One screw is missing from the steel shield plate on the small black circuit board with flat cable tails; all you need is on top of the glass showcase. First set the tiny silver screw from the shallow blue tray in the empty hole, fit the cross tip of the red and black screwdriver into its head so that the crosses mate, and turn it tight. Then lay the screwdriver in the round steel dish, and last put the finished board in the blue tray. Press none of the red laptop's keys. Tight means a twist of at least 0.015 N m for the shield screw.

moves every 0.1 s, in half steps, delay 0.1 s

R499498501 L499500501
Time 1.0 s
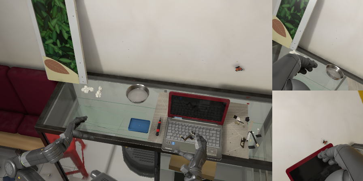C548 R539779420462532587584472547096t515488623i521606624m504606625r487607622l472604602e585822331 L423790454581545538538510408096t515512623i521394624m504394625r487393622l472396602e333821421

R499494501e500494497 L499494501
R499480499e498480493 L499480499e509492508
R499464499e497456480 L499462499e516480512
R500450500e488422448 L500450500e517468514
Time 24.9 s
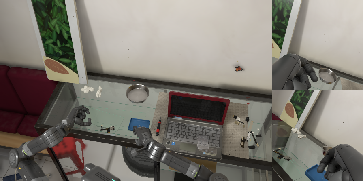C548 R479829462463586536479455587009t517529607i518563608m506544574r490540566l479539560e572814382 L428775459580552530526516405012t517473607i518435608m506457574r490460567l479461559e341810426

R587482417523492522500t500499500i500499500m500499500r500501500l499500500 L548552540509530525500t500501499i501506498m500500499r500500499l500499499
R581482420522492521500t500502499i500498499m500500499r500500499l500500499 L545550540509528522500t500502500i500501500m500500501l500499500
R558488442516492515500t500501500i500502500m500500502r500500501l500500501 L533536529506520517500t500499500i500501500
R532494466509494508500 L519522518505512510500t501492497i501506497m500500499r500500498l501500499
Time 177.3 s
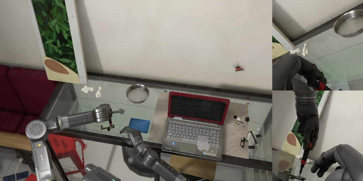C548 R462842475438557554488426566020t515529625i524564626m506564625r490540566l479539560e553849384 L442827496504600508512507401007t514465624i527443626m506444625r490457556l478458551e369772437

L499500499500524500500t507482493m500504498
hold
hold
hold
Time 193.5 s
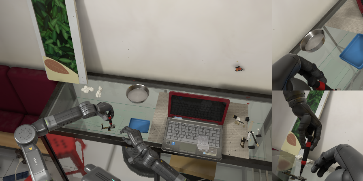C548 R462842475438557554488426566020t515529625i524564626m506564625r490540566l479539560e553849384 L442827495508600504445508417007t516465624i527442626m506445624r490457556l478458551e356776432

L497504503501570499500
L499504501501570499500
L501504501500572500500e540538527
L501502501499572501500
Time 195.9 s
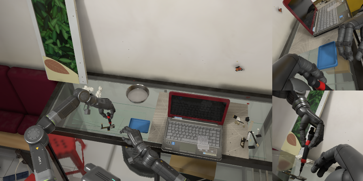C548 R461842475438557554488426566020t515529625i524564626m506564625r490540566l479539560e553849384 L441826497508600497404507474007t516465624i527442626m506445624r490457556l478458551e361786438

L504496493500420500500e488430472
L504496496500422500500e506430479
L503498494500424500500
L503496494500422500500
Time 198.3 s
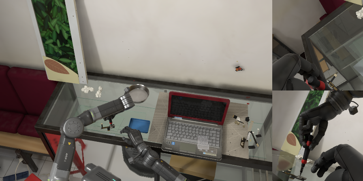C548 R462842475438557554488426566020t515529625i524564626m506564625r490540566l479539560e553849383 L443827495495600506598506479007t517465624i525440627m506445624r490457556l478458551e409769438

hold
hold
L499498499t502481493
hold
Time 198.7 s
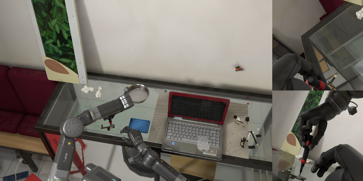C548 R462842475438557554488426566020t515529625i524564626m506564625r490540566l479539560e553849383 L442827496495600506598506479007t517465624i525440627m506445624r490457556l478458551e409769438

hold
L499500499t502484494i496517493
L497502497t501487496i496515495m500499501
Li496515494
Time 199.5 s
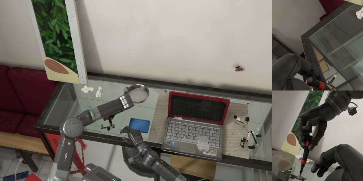C548 R462842475438557554488426566020t515529625i524564626m506564625r490540566l479539560e553849383 L442827496495600506598506479008t515465624i525440627m506445625r490457556l478458551e409769438

hold
L499496499
L499494499t504483494i495517493
L497494497
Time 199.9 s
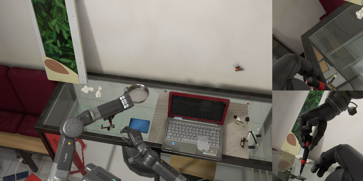C548 R462842475438557554488426566020t515529625i524564626m506564625r490540566l479539560e553849383 L442827496495600506598506479007t515465624i526441626m506445625r490457556l478458551e409770438

L496496496t504482494i495518493m500501499
Li495517493
hold
hold
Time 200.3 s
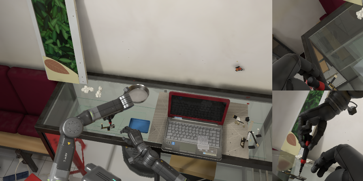C548 R462842475438557554488426566020t515529625i524564626m506564625r490540566l479539560e553849383 L442827496495600506598506479007t515465624i525441626m506445624r490457556l478458551e408769438

hold
L500498497t503486495i498515495m501500500
hold
hold
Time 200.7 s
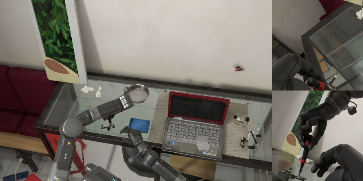C548 R462842475438557554488426566020t515529625i524564626m506564625r490540566l479539560e553849383 L442827496495600506598506479008t516465624i523440627m506445624r490457556l478458551e408769438

Lt502487496i496517494
hold
hold
hold
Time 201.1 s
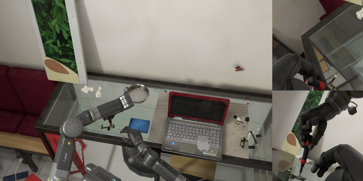C548 R462842475438557554488426566020t515529625i524564626m506564625r490540566l479539560e553849383 L442827496495600506598506479008t515465624i525440627m506444624r490457556l478458551e408769438

hold
hold
L497500497
hold
L499500499
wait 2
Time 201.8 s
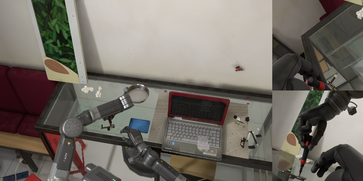C548 R462842475438557554488426566020t515529625i524564626m506564625r490540566l479539560e553849383 L442827496495600506598506479008t515465624i525441627m506444624r490457556l478458551e408769439

hold
L497500497
hold
L499500499t503485495
Lt503483494i496517493m500501500
hold
Lt503481493i496518492m500502499
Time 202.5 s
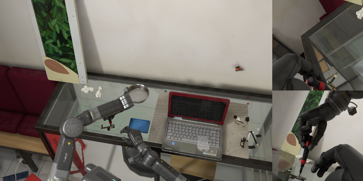C548 R462842475438557554488426566020t515529625i524564626m506564625r490540566l479539560e553849383 L442827496495600506598506479008t515465624i525441627m506444624r490457556l478458551e409770439

Lt504480493i495519492m500503499
L497502497
Li495517493
L499502499
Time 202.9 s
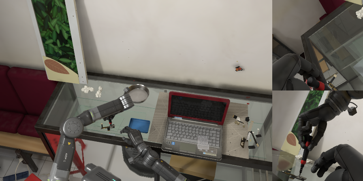C548 R462842475438557554488426566020t515529625i524564626m506564625r490540566l479539560e553849383 L442827496495600506598506479007t514465624i525441626m506444624r490457556l478458551e409770439

hold
L499502499501508499500
L497502497501524499500e477484498
L496502499500540500500
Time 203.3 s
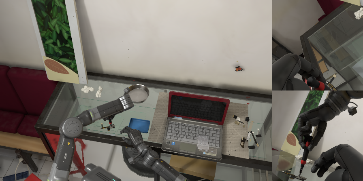C548 R462842475438557554489426566020t515529625i524564626m506564625r490540566l479539560e553849384 L442827496496600507597506475007t514465624i525441626m506445624r490457556l478458551e408769439

L494502497500554500500
L494502497500562500500e440474493
L496502499500566500500
L496502499500566500500
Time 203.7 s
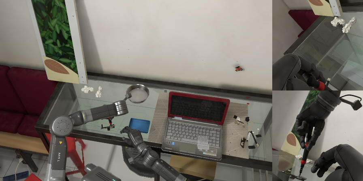C548 R462842475438557554488426566020t515529625i524564626m506564625r490540566l479539560e553849384 L442827496498600508584506446007t515465624i525441626m506445624r490457556l478458551e398764437

L497502497500566500500
L497502497500566500500e429496491
L496502499500566500500
L496502499500566500500
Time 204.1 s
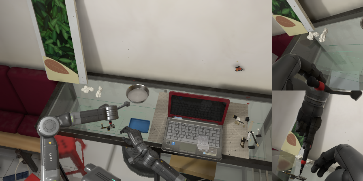C548 R462842475438557554488426566020t515529625i524564626m506564625r490540566l479539560e553849384 L442827496502600508546506412007t515465624i525441626m506445624r490457556l478458551e385762436

L499502499500566500500e432512491
L499502499500560500500
L497502497501548499500
L497502497501532499500t506480493i495518493m500502500
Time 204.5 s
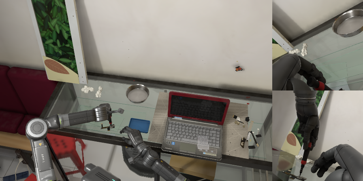C548 R462842475438557554488426566020t515529625i524564626m506564625r490540566l479539560e553849383 L441827496505600506506506400007t515465624i525441626m506445625r490457556l478458551e372764434

hold
hold
L501502499
hold
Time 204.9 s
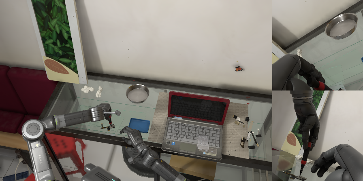C548 R462842475438557554488426566020t515529625i524564626m506564625r490540566l479539560e553849383 L441827496506600506496507400008t516465624i523440627m506445625r490457556l478458551e367766433

hold
L499502499499518501500t503480493
L499504499499536501500e473512494
L496504502500554500500
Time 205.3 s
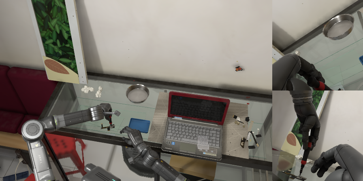C548 R462842475438557554488426566020t515529625i524564626m506564625r490540566l479539560e553849383 L442827496506600506488506401008t516465624i523440627m506446625r490457556l478458551e367766433

L496504502500566500500
L496504502500574500500
L497504500499574499500
L499504501499574499500
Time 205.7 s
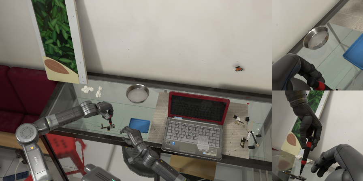C548 R462842475438557554488426566020t515529625i524564626m506564625r490540566l479539560e553849384 L441827497507600502445506416008t516465624i523440627m506446625r490457556l478458551e359772432

L499504501500576500500
L501504501500576500500t502480493i498519493m501500500e515552522
L500504500500576500500
L503504500499576499500
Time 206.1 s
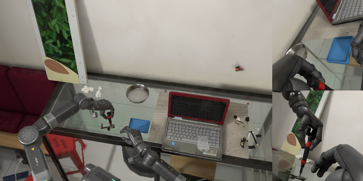C548 R462842475438557554488426566020t515529625i524564626m506564625r490540566l479539560e553849384 L441827497508600498414506449008t516465624i523440627m506445625r490457556l478458551e358783436

L503504500499574499500t502481493i496520492
L503504500500574500500e577522532
L501504499500572500500
L503502497500562500500
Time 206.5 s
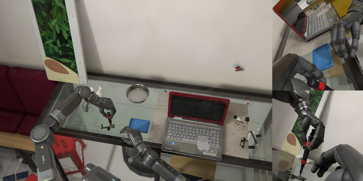C548 R462842475438557554488426566020t515529625i524564626m506564625r490540566l479539560e553849384 L442827498506600494400507504007t513465624i527442626m507444625r490457556l478458551e369790442

L503502497499546501500t505481493m500503499
L501502496500526503500
hold
Lt507481493i493518492
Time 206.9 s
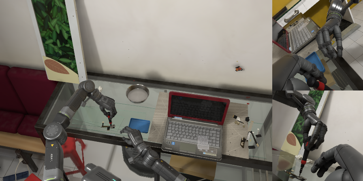C548 R462842475438557554488426566020t515529625i524564626m506564625r490540566l479539560e553849384 L442827498505600492405507530006t513464624i527442626m507444625r490457556l478458551e384791445

L497502497500502500500
hold
Lt507481493i496518493m500502499
hold
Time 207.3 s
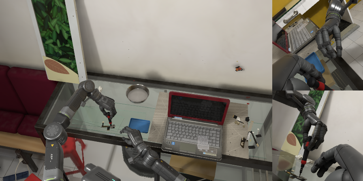C548 R462842475438557554488426566020t515529625i524564626m506564625r490540566l479539560e553849383 L442827498505600492405507532007t514465624i524441626m506444625r490457556l478458551e384791445

L501504496500500503500
L503508494503500503500
L503510494503500503500
L498510496
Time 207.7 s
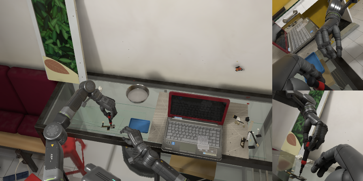C548 R462842475438557554488426566020t515529625i524564626m506564625r490540566l479539560e553849383 L443828497504600493405506532008t515465624i524440627m506445625r490457556l478458551e384791445

L499510499500502503500
L499510499500508503500
L499510499500514503500
L499510499500520500500
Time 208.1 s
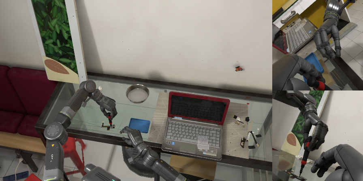C548 R462842475438557554488426566020t515529625i524564626m506564625r490540566l479539560e553849384 L443828497503600494406505535008t515465624i524440627m506445625r490457556l478458551e385791445

L499510499500524500500
L499510499500524503500t503481493m500501500
L499510499500522503500
L499510499500518503500
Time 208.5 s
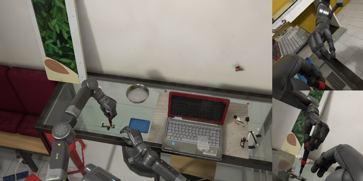C548 R462842475438557554488426566020t515529625i524564626m506564625r490540566l479539560e553849384 L443828497502600493413505549007t516465624i523440627m506445624r490457556l478458551e394791446

L499510499499512501500
hold
hold
hold
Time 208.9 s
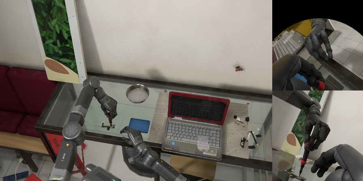C548 R462842475438557554488426566020t515529625i524564626m506564625r490540566l479539560e553849384 L443828497502600493416506555007t517465624i523440627m506446624r490457556l478458551e406790445

hold
Lt501481493m500499500
hold
L499510499
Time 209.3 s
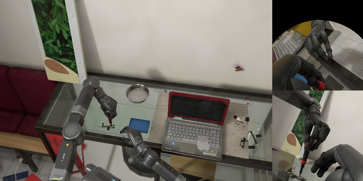C548 R462842474438557554488426566020t515529625i524564626m506564625r490540566l479539560e553849384 L443828497502600493416505555007t516465624i523440627m506446624r490457556l478458551e406790445

hold
hold
hold
hold
L497506500501498501500
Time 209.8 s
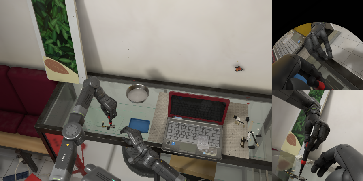C548 R462842474438557554488426566020t515529625i524564626m506564625r490540566l479539560e553849384 L443828497501600493416505555007t516465624i523440627m506445624r490457556l478458551e407790445

L497500497501492501500t500482493m501500500
L496496499503488500500
L494492497501486499500
L497488494501488499500
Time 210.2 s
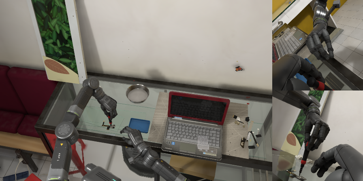C548 R462842475438557554488426566020t515529625i524564626m506564625r490540566l479539560e553849384 L443827498501600494413504550008t513465624i523440627m506443625r490457556l478458551e398790445

L498486493501490499500t504488497i498515495
Li498514495
Li497515494
Lt505487496
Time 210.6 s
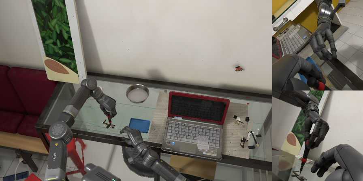C548 R462842475438557554488426566020t515529625i524564626m506564625r490540566l479539560e553849384 L442826497502600494411504545008t512465624i525441627m507443625r490457556l478458551e391790445

hold
hold
hold
hold
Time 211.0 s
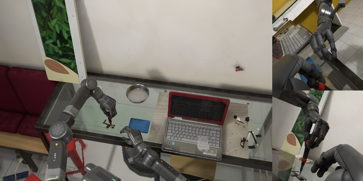C548 R462842475438557554488426566020t515529625i524564626m506564625r490540566l479539560e553849383 L442826497502600494411505545008t513466624i524442626m507444625r490457556l478458551e391790445

Lt506486496m500501500
L501498496
hold
hold
hold
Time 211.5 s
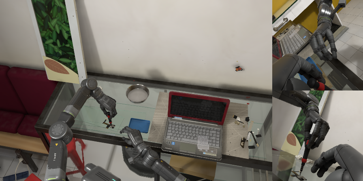C548 R462842475438557554488426566020t515529625i524564626m506564625r490540566l479539560e553849383 L443826497502600494411505545008t514466625i524441626m506444625r490457556l478458551e391790445

R512496487500502500500 L503476497510496498500e477478495
R527492474500504500500 L507454498518494495500e460470493
R543490458500506500500 L513434504527492492500t506485495e459464489
R549488450500506500500 L522436512532490489500t506484495i497515494
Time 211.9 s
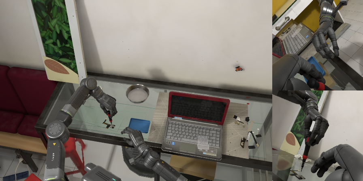C548 R464841473438557554489426566020t515529625i524564626m506564625r490540566l479539560e556849381 L443822498503600500410503543008t514466625i524441626m506444625r490457556l478458551e386787445

R554490449500508500500 L533456526535488489500
R555488450500508500500 L541480538535488489500t505483494i497516494m500501500
R555490450500508500500 L545498548534488490500t505482493i497517493m500502499
R555490450500506500500 L547506549535488489500t506480493i496518493m500503499
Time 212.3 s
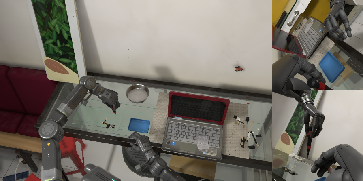C548 R474839464441557557492426566020t515529625i524564626m506564625r490540566l479539560e563848369 L448813502509597521407501537008t514466625i524441626m506444625r490457556l478458551e382783443

R555490450500506500500 L548510551536488490500
R552488450500508500500 L548514551536490490500
R552488447500508500500 L550516552535490489500m500502499e520514505
R552488450500508500500 L551518554535488489500
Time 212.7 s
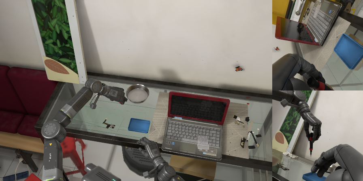C548 R485838454444557560496426567020t515529625i524564626m506564625r490540566l479539560e571845355 L458814514512589544404499529008t515466624i523441627m506445625r490457556l478458551e384785444

R552488450500506500500e530458427 L550520555535488489500
R554488452500508500500 L551524556536490490500
R549490453500506500500 L548524554534490490500
R543492458500506500500 L544524550529490492500
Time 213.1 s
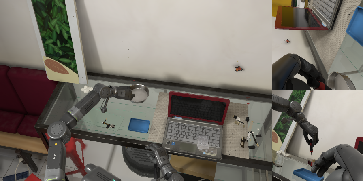C548 R498835443448557563500426567020t515529625i524564626m506564625r490540566l479539560e577837340 L470818528514573567402500521008t516466624i523440627m506445625r490457556l478458551e390789445

R532492466 L534520540524492492500t503481493
R522494477501504499500 L523514528517494494500
R509494487 L510508515510496498500
R500496494 Lt503487496i498516494m500499501
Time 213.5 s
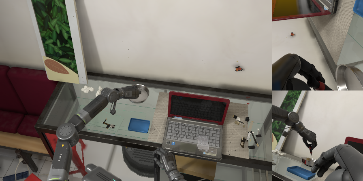C548 R506834436450557565502426567020t515529625i524564626m506564625r490540566l479539560e578831328 L478822537513560579401501515008t515466624i523440627m506445625r490457556l478458551e398795446

hold
Lm500499500
Li497515494
L497498497
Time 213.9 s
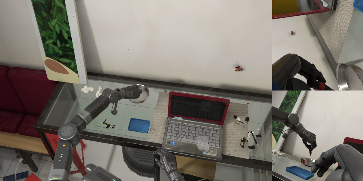C548 R506834436450557566502425567020t515529625i524564626m506564625r490540566l479539560e578831327 L479822538512558580401501515008t515466624i524441627m506444626r490457556l478458551e399795446

L497500497501500499500t503485495i497515494m500501500
L497508500504502498500t504485495
L500520503507502498500i496516494
L502530507510500498500t505484495m500502499
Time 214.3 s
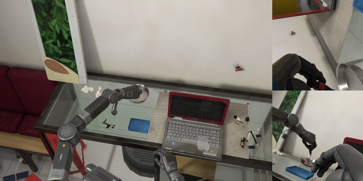C548 R506834436450557566502425567020t515529625i524564626m506564625r490540566l479539560e578831327 L479823538513557581401501515008t514466624i525441626m506444625r490457556l478458551e399796446

L503538508513500498500
L504542507514500497500e500530500
L504542507514502497500t505483494e503532500
L500544506514500497500i496517493
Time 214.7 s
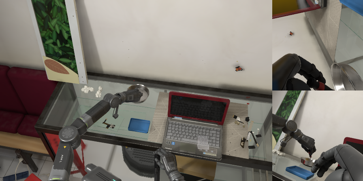C548 R506834436450557566502425567020t515529625i524564626m506564625r490540566l479539560e578831327 L480831540514551585401501515008t514466624i525441626m506444625r490457556l478458551e399802446

L499544504514500497500t506482494
L497534503511500500500
L497522503508500500500m500502499
L499512499t505481494i496518493
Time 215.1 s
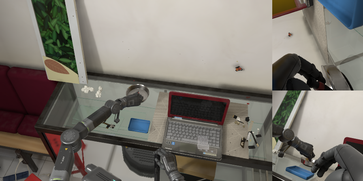C548 R506834436450557566502425567020t515529625i524564626m506564625r490540566l479539560e579831327 L481839542515543589401501516008t514466624i524441626m506444625r490457556l478458551e399809446

L497510497t506481493
L497502497m500502499
hold
L499500499
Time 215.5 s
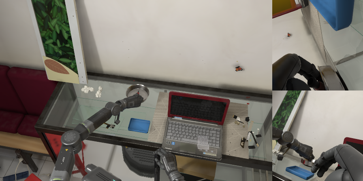C548 R506834436451557566502425567020t515529625i524564626m506564625r490540566l479539560e579831327 L481841542515541590401501516008t515465624i524441626m506444625r490457556l478458551e399811446

hold
hold
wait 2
L497498497
hold
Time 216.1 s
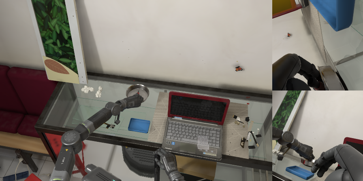C548 R506834436450557566502425567020t515529625i524564626m506564625r490540566l479539560e579831327 L481841542515541590401501516008t515465624i524441626m506444625r490457556l478458551e399811446

hold
hold
Lt503490497i498509497m500501500
Lt500501500i500501500m500501500
Li500499500m500499500
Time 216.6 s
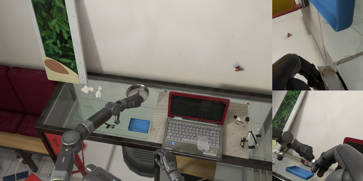C548 R506834436451557566502425567020t515529625i524564626m506564625r490540566l479539560e579831327 L481841542515541590401501516009t515466624i524441627m506444625r490457556l478458551e399811446

Lt500501500i500498500m500498500
Lt500501500i500498500m500497500
Lt500502500i500497500m500496500
Lt501508500i500490499m500490500r500500503l500502502
